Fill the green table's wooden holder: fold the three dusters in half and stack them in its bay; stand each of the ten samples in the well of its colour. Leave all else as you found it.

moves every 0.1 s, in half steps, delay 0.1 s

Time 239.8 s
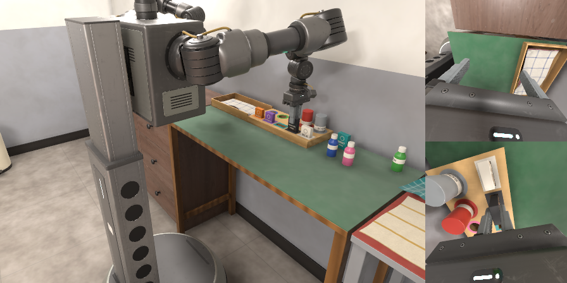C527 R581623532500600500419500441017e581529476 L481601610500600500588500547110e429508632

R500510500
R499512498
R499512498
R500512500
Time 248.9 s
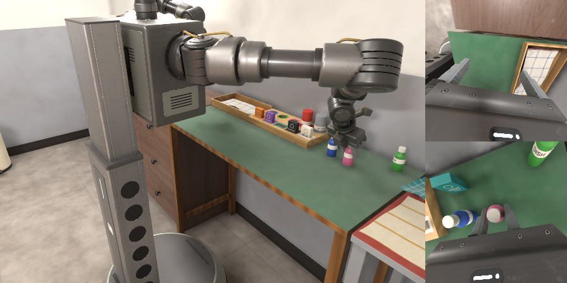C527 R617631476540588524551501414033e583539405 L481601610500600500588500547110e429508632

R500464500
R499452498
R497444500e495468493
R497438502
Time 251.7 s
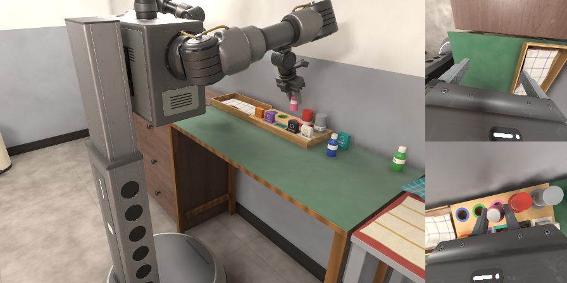C527 R588611557537589527559500419033e576523484 L481601610500600500588500547110e429508632

R506542505
R504538502
R501528502
R500522500
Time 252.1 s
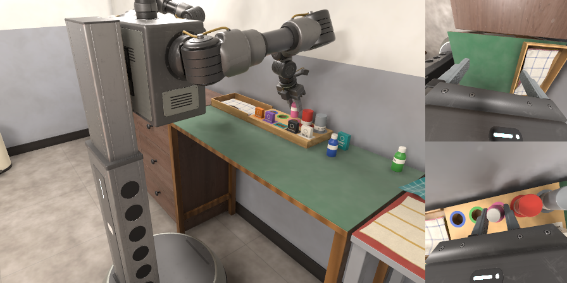C527 R589619558538589527559500419033e576530486 L481601610500600500588500547110e429508632

hold
hold
R499500498
hold
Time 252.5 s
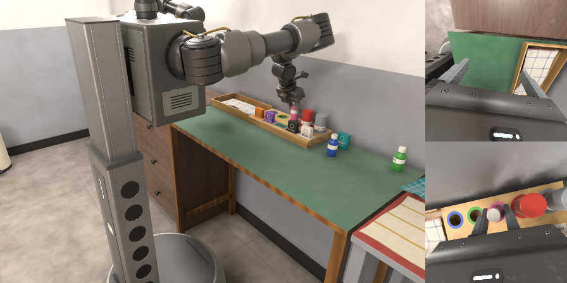C527 R589621559538588528559500419033e576532486 L481601610500600500588500547110e429508632

hold
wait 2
R502502499
R503504500503500500500
R503506500
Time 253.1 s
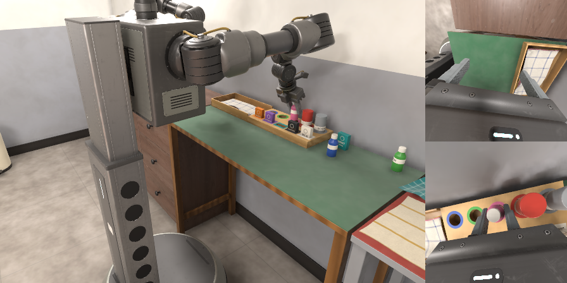C527 R589622558538588528559500419033e576532486 L481601610500600500588500547110e429508632

R502508499
R502510499
R500510500
R500510500
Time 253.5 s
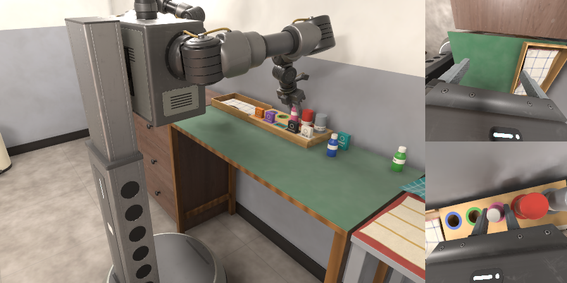C527 R590623558537588529559501419033e577533486 L481601610500600500588500547110e429508632

R500510500
R500512500
R500512500
R500512500
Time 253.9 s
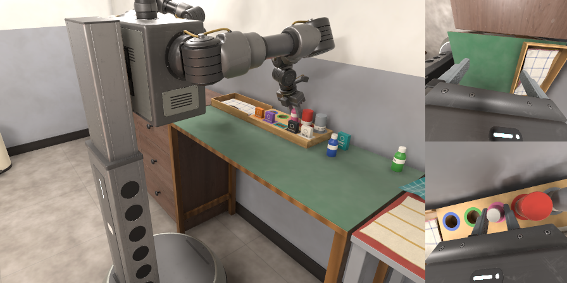C527 R590626558537588529559501419033e577535486 L481601610500600500588500547110e429508632

R499512498
R497512500
R498512501
R500510500
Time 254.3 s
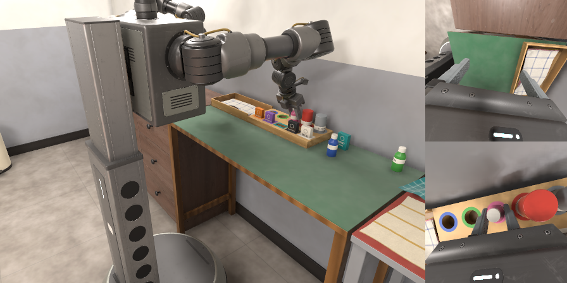C527 R590628558537588529559501419033e577537486 L481601610500600500588500547110e429508632

R500510500
R500500500
hold
hold
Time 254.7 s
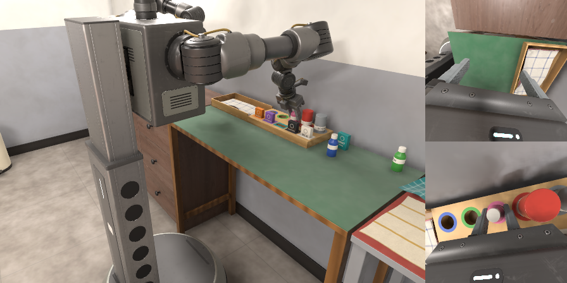C527 R590629559538588529559501419033e576538487 L481601610500600500588500547110e429508632

hold
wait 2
R499500498500500500509
hold
hold
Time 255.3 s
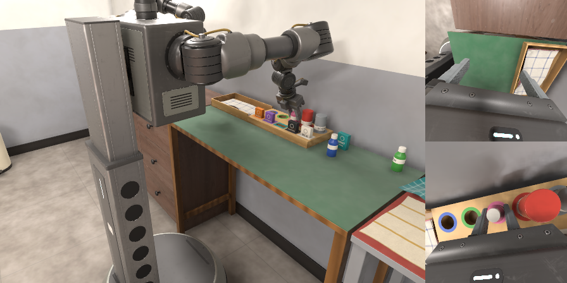C527 R590629559538588529559501419035e576538487 L481601610500600500588500547110e429508632

hold
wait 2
R497486495
R491472491
R485452489
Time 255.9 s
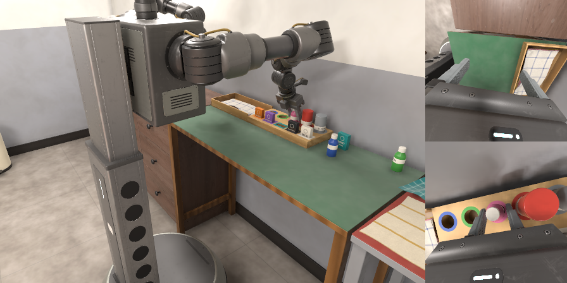C527 R589627558537588529559501419042e577537486 L481601610500600500588500547110e429508632

R480444485
R478442483
R478448483498500501512
R480456482
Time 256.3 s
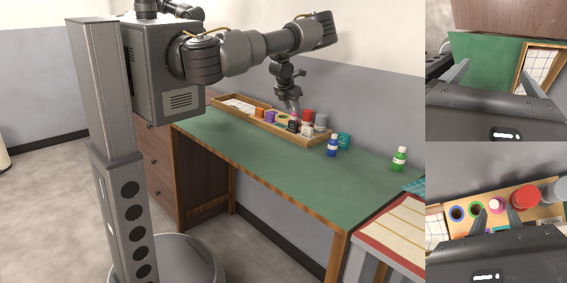C527 R585617555538588529559501419042e577530484 L481601610500600500588500547110e429508632

R483462480
R493466463
R507472441500502500500
R526476415500504500500e527472424
